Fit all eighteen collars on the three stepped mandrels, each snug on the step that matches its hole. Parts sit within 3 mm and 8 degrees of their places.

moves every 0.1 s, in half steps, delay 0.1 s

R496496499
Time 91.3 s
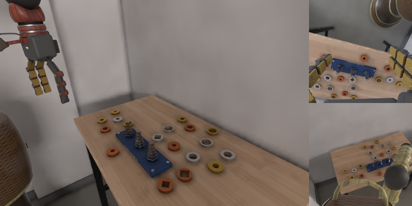C524 R422547374500600500422500562132e331429394

B500498500
B501491500
B502483500
B503474500
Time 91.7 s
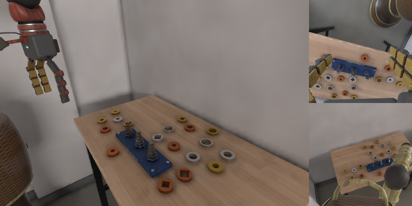C524 R423547373500600499422501562132e333429393

B504466501
B505459501
B505453501
B506448500
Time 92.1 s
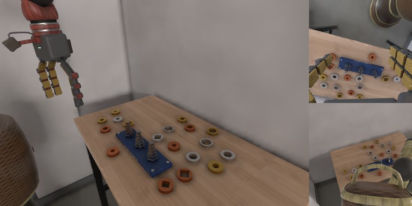C524 R437547365500600500421500562132e345429386

B506444500
B506442501
B507440501
B507440501
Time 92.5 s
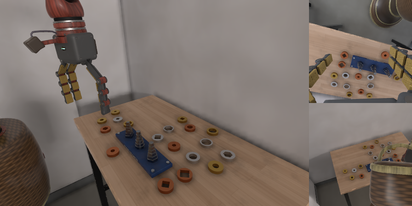C524 R458547352500600500421500562132e365429373

B506441501
B506444501
B506448500
B505453500
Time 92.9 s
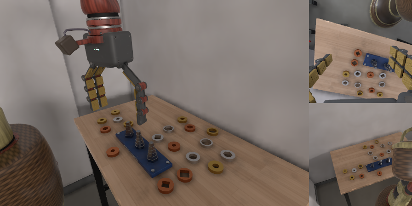C524 R480547339500600500421500562132e387429360

B505458500
B504465501
B503473501
B502482500
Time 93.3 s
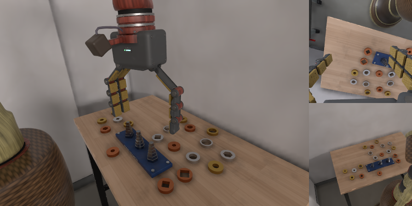C524 R494547330500600500421500562132e402429350

B501490500
hold
hold
hold
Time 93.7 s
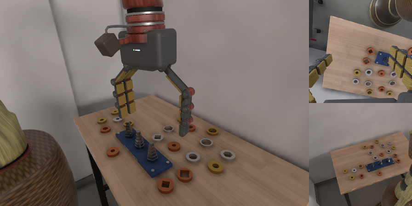C524 R497547328500600500421500561132e406429348

hold
hold
R505514511500500500460
R510532528500500500460
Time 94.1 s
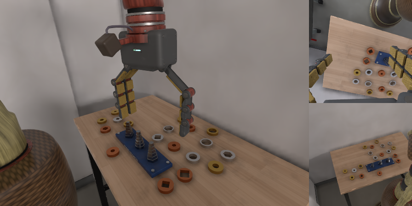C524 R498547328500600500421500561132e407429347

R516550541500500500460
R521562549
R525572554
R528576557500500498460
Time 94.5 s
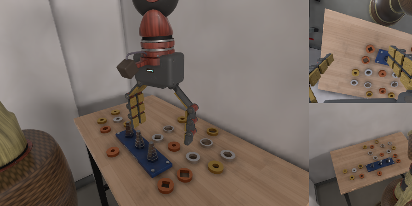C524 R503560338499600499421500562125e415432348

R528580559502500498460
R528578559502500498464
R526580558
R528580559
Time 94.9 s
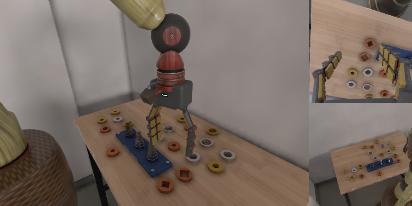C524 R509578350499600499421499562089e429439352

R526582556
R527582554
R525584552
R525584552
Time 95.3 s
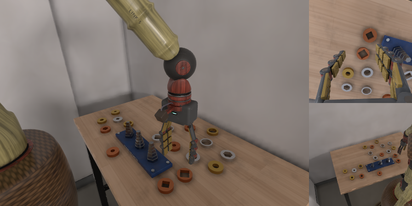C524 R516597363499600499421499562076e443449357

R524580546
R519574539
R512564528
R505548519
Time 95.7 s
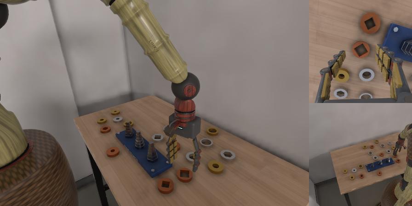C524 R521615372499600500421499562076e455461363

R503530508
R500516502500502498500
R498506500
hold
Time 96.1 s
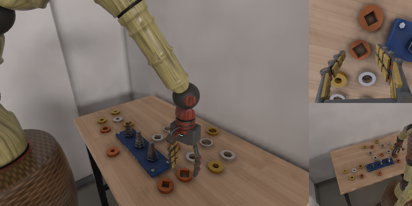C524 R522621374499600500422500562076e460467365

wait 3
R496494499
R494492499
hold
hold
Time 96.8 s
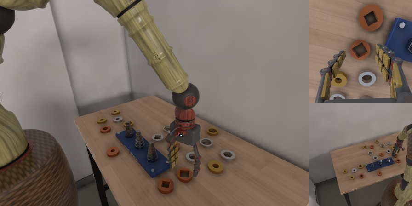C524 R521621374500600500422500562076e460467365

hold
R500514500
R502530500500500500464
R500532500
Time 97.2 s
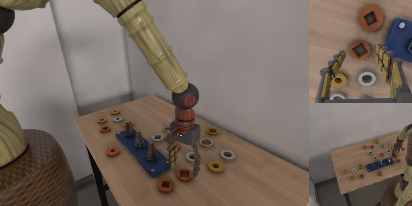C524 R521621374500600500422500562076e460468365

R500518500
R496506499
hold
hold
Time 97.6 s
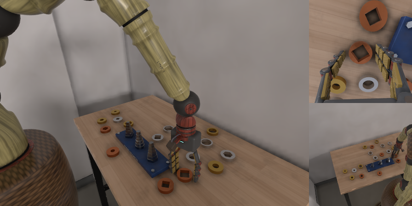C524 R522628374500600500422500562074e463472366

hold
hold
hold
hold
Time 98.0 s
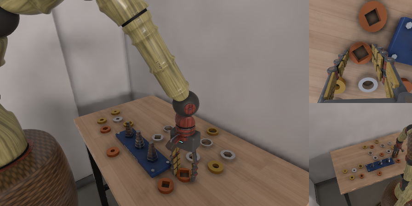C524 R522627374500600500422500562057e463472366

hold
R498474500
R495448503
R488422510
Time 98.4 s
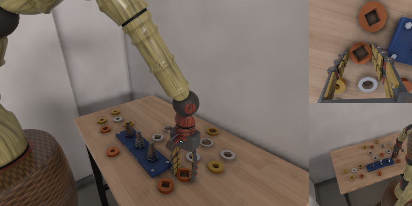C524 R522626374499600500422500562056e462471366

R475412521
R462410537500502500500
R451416550
R441430562
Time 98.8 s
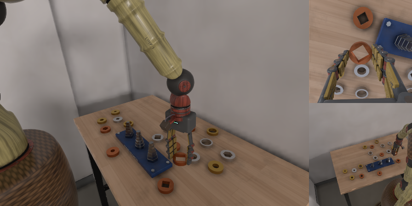C524 R517609379500600500422500563056e451458367

R434444569
R429458573
R427466576502502502500
R424476578
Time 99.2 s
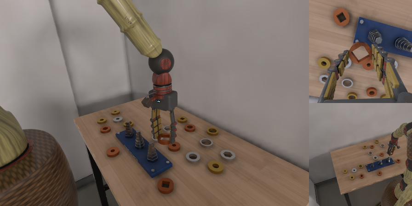C524 R504597393501600499422501563056e438448372

R424484580
R422492580500502502500
R422496580
R422500580
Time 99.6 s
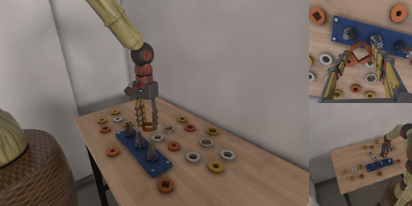C524 R487594410500600499423501564056e427444379

R424504580
R427508574502502500500
R434510567
R448508555
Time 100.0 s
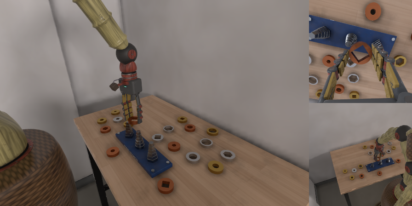C524 R471595427500600499424501565056e420444387

R460508541
R474508527
R486504514
R493500503
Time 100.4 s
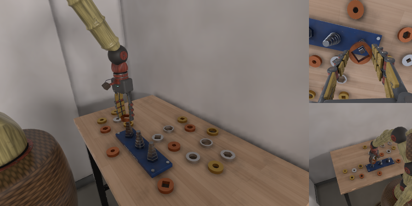C524 R462597437500600499424501565056e417445392

hold
hold
hold
hold
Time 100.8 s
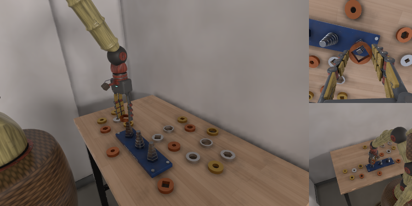C524 R461598438500600500424500565056e417445392

hold
R502498498
hold
hold
hold
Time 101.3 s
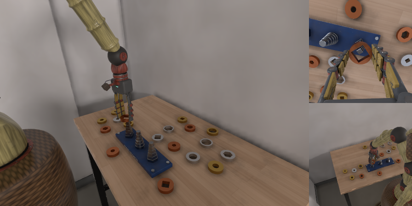C524 R461598438500600500424500565056e417445393

R504512499
R508532499
R506552499
R502562498
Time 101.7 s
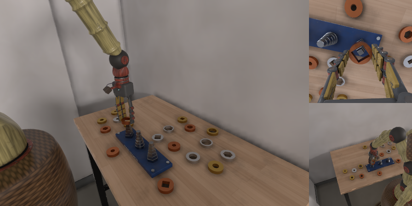C524 R463603438500600499424500565056e420447395

R500560498
R499550496502500500500
R499534496
R499518496
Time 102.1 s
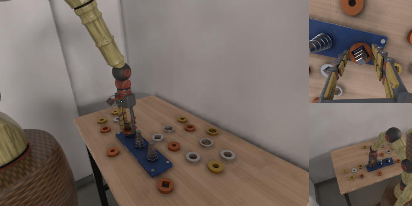C524 R463616438499600500424500565056e426455401

R500504498
hold
hold
R498502500
R498506500
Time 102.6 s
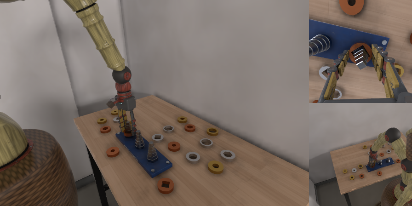C524 R463618438499600500424500565056e427457402

R498510498
R500510498
R498510498
R498508498
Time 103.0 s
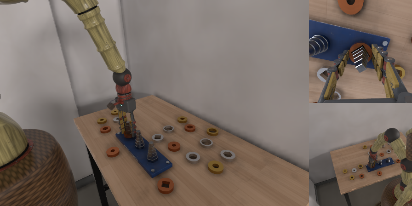C524 R463621438499600500424500565056e428459403

R498506498
R500502498
hold
hold
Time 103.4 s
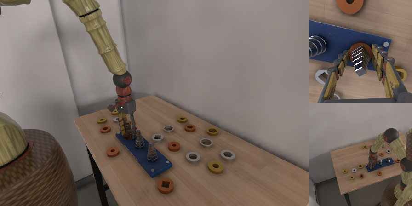C524 R463623438499600500424500565056e429460404

R498498498500500500510
hold
hold
hold
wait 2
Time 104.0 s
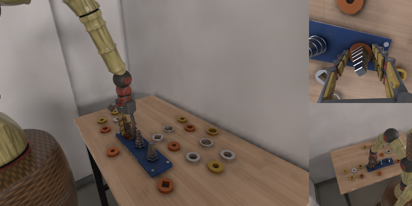C524 R463623438499600500424500565062e429460404

hold
hold
R500474498500500500509
R502450498
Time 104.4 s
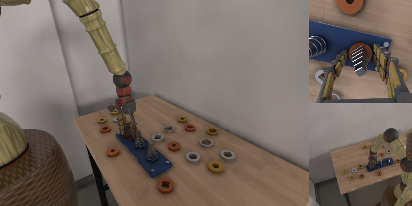C524 R462623438499600500424500565068e429460404

R505426497
R509414495
R525404495500504500500
R541412494500506500500
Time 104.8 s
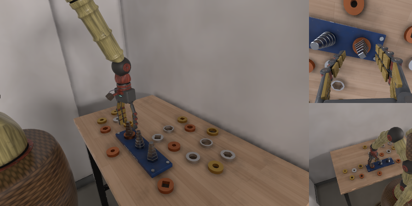C524 R464607438500600500424500565076e423452398

R566450491500510500500
R588498490500514500500
R592540489498514502500
R584562490498514500500
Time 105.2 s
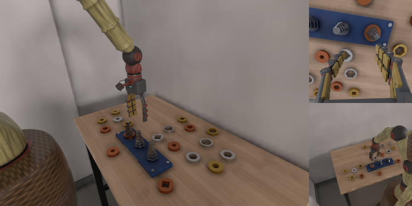C524 R479600437500600500430499571076e426449393

R568568489500514498500
R556566490501512496500
R542556492501508496500
R527546494500504498500
